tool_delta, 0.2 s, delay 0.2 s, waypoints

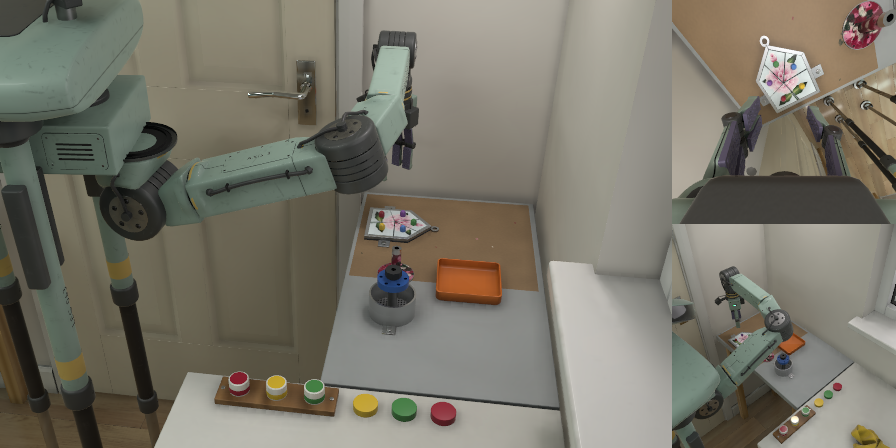R 112 742 1379, 0 100 0, -61 0 -79, 60. Base. Camera 883, 0 54 84, 100 0 0

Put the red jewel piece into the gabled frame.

R502500497500500500500 B500500500
